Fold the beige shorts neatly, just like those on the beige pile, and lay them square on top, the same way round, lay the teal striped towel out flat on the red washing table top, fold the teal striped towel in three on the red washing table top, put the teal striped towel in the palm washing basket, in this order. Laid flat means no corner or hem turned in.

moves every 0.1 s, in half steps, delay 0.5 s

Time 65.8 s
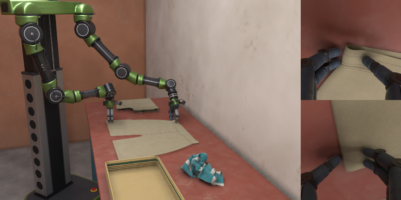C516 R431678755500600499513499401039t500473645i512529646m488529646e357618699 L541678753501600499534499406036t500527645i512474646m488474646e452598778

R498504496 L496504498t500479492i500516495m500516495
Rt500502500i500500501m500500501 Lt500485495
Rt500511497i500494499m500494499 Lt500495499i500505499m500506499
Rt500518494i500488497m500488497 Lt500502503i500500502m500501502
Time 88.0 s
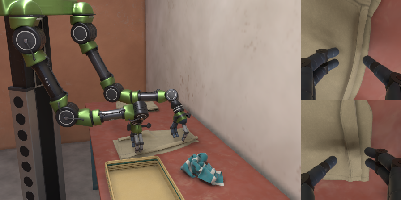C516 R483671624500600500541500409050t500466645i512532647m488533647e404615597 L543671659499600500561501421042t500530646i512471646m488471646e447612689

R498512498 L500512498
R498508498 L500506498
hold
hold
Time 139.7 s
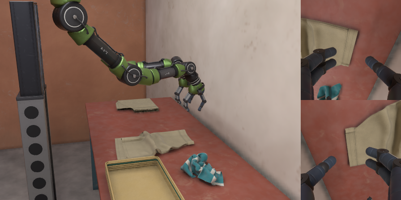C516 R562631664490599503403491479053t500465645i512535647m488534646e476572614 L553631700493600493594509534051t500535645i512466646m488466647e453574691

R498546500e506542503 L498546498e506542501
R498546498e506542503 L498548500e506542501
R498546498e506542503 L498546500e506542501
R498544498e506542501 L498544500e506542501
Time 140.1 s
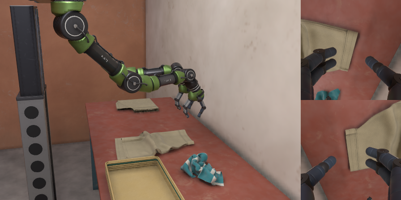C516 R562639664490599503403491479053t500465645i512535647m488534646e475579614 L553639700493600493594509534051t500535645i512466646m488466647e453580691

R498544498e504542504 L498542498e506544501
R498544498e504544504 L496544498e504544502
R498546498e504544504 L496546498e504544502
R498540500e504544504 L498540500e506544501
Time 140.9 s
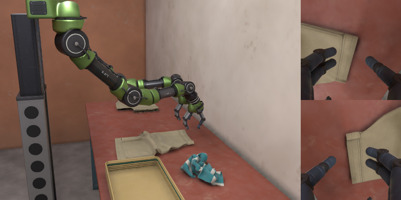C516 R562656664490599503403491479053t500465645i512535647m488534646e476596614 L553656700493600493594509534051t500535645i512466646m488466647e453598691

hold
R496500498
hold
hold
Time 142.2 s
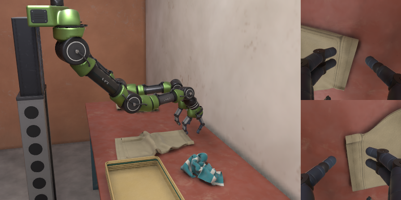C516 R561663664490599503403491479053t500465645i512535647m488534646e475604614 L552663700493600493594509534051t500535645i512466646m488466647e453606691

R494528499 L498528498
R496528500 L498528498
R498528498 L498526498
R498526500 L498524500
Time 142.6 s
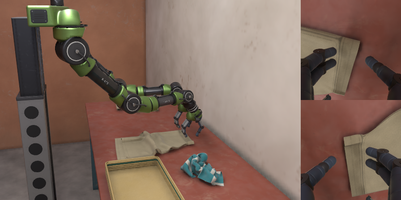C516 R560668664490599503403491479053t500465645i512535647m488534646e474604614 L552668699493599493594509533051t500535645i512466646m488466647e453606690

R498522498 L498522500
R498518498 L498518500
R498514498 L496516498
R498512498i500499500 L496510498i500499500
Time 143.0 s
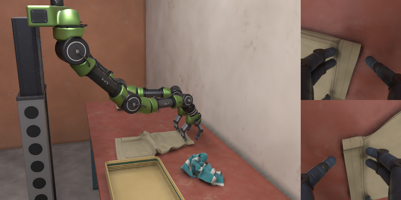C516 R560674664490599503403491479053t500465645i512535647m488534646e475604614 L552674699493600493594509533051t500535645i512466646m488466647e453605690

hold
Lt500500501i500499501m500499500
hold
Rt500498501i500499499 L496508500498500502500
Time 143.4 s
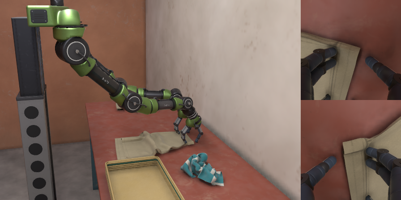C516 R560677664491600503403492479052t500466645i512535647m488534646e475603614 L552677699493600493594509533051t500535645i512466646m488466647e454604691

Li500500501
Ri500498499m500499500
R494510497t500500501i500497500m500497500 Lt500499500i500503500m500502500
R494508497499500506500t500503500 L494508499498500504500t500496500m500503500
R492508497497500508500t500508499i500494500m500494500 L492508497499500506500t500491498i500507499m500507499
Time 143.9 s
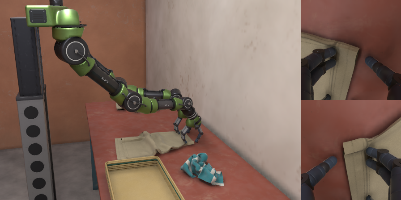C516 R560677665491600503402492479051t500466645i512535647m488534646e476603615 L552677699494600493594508533052t500535645i512466646m488466646e454604691

R490508497497500510500t500516496i500489498m500489498 L490508497497500508500t500484496i500512498m500512498
R487508495t500520495i500486497m500486497 L488506497t500481495i500515497m500514497
R487506495499500506500t500519494i500485496m500485496 L490504497t500482495i500516497m500515497
R489502495t500509498i500490498m500490498 L490502497498502502500t500489498
R489502495498500504500t500503501i500494500m500494500 Lt500495500i500507500m500507500
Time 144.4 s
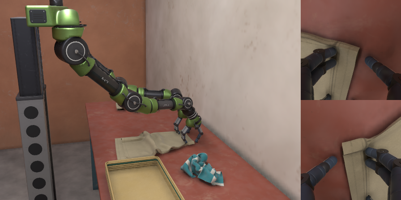C516 R560677665491600503402492479049t500467645i512533646m488533646e476603615 L552677699493599493594509533050t500534645i512467647m488467646e455604691

Rt500499503i500498501 L490502499500500504500t500500502m500502501
R492500497498498504500t500498503i500500502m500500502 L490502499500500504500t500503502i500500501m500499501
R491502495t500500501i500499501m500499501 L490502497t500506503i500498502m500497502
R489502495t500500501i500500501m500500501 L490502497498500502500t500508503i500495502m500495502
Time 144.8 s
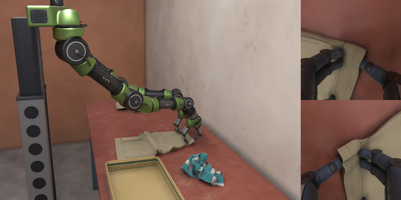C516 R559678664487599502403487480018t500486640i512521644m488520644e477601615 L551678699489599491594513533017t500514641i512480644m488481644e455603691

R489504495500500502500t500501500m500499500 L490502497498500502500t500505503i500498503m500497503
R489504495498500504500t500505499i500497500m500497500 L490502497498500504500t500499500i500499501m500499501
R490504497t500507498i500495499m500495499 L490504497t500493498i500504499m500505499
R490504497t500513495i500490497m500490497 L490506497t500484494i500510496m500511496
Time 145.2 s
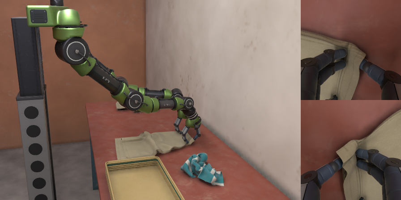C516 R558678664485599501403485479016t500485643i512517644m488517645e477601615 L550678698487599491593515532013t500514642i512484644m488485644e455603691

R489502495498500502500t500516493i500488496m500488496 L490504497500500504500t500481491i500513495m500514494
R489502495t500515493i500487496m500487496 L490502497t500483492i500513496m500514495
R491504495498500504500t500513494m500488496 L490502497498500504500t500488495i500511497m500511497
R491504495i500489496 L488504499
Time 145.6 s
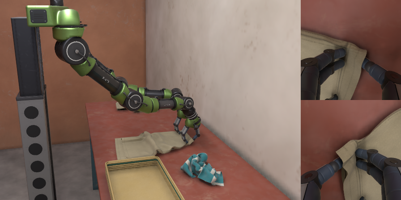C516 R557678664483599501404484479013t500486643i512516645m488515645e477602615 L549677698486599491593516532019t500519645i512483646m488482646e455603691

R491504495t500512494m500489496 L490504499t500489496i500509497m500510497
R491504495500500502500t500513494m500489496 L490504499i500510496m500510496
Ri500490496 L492504499500500502500
Rm500489496 Lt500490496i500509497
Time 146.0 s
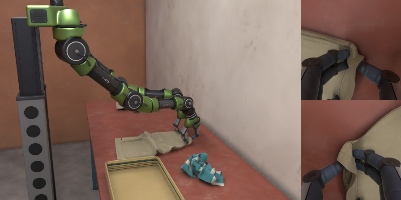C516 R556678664482598500404482479000t500493641i512510643m488510644e477602615 L548677697484598491593518532000t500506640i512491643m488491643e455603690

Lt500489495
Ri500489496m500488496 Lt500488495i500511496m500511496
Lt500488494m500512495
hold
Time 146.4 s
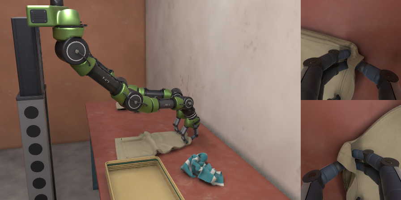C516 R555678664480598500404481479000t500493641i512509643m488510644e477602615 L547677697483598490593519532000t500506640i512491643m488491644e455604691

Rt500514493 Lt500487494i500512495
Rm500488495
hold
Lm500513495
R496506496
Lt500487493
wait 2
R495498494 L494496501500500500500
R493488495500500498500 L492488501500500498500
R491478495500500496500 L490478499
R492470497 L490470499502500496500i500512495
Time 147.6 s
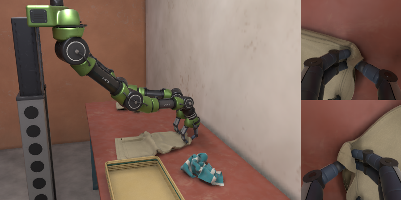C516 R555677664480598500404481479000t500493641i512509644m488510644e477602615 L547677697483598490593519532000t500505641i512491644m488491645e455604691

R489462495502500496500 L490462499502500496500
R491458495501500494500 L492458499503500494500t500486493i500512495m500513494
R491458495501500494500 L492456497
R492456497501500494500i500489496 L492456497501500494500
R492460497 L492460499
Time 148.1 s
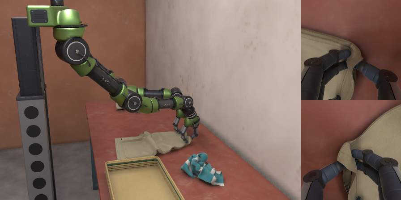C516 R554675663481598500404482479000t500493641i512508644m488510644e474605614 L546675697484598490593518532000t500505641i512492644m488491645e452606690

R494462497502502496500t500514493 L492464499502500496500m500514494
R494468497i500489495m500487495 L494468499502500496500
R494474499500500496500 L494474499
R496482498 L494484499i500513495
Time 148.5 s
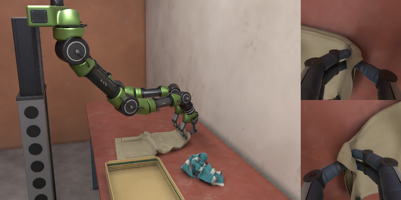C516 R553669663485599501403485479000t500493641i512508644m488510644e471608612 L545669697487599491594515532000t500505641i512492644m488491645e449609690

Rt500515493
hold
Lt500485492i500513494
Rt500515492i500488495m500486494
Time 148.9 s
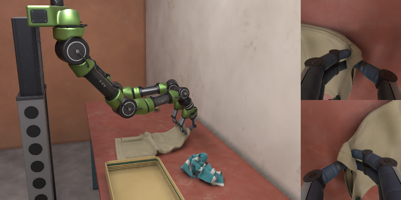C516 R552662663487599502403488480000t500493642i512508644m488510644e469610611 L545662697490599492594512532000t500505642i512492644m488491645e447611689

R498496498 L498496498
R494488497 L494488499502498498500
R492480497502500498500 L492478497
R487470495 L488468497
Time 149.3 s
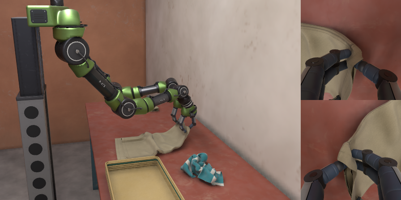C516 R552660663488599502403489479000t500494642i512508644m488510645e468610611 L544660697491599492594512532000t500506642i512492645m488492645e446611689

R485462496502502496500 L485460496500500496500
R483456494 L481456496500498496500
R481450494 L481452496502498496500
R479446494502500496500 L479446496502498496500
R479442494 L479442494
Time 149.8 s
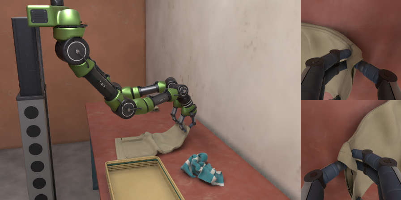C516 R551658662489599502403490479000t500494642i512508644m488510645e467611611 L543658696491599492594511533000t500506642i512492645m488492645e445612689

R477440493502500496500 L477440495502498496500
R477436493500500496500 L477438495502498496500
R477436493500502496500 L475436495502498496500
R477434493501502494500 L475434495502498496500
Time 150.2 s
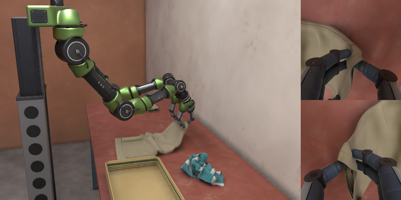C516 R549650662491600503402492480000t500494642i512508644m488510645e465613610 L541650696494600493594508534000t500506642i512492645m488492645e443614689

R477434493 L475432495502498496500
R475432493502500496500 L475432495502498496500
R475434493502500496500 L475434495502498496500
R477434493502500496500 L475436495502498496500
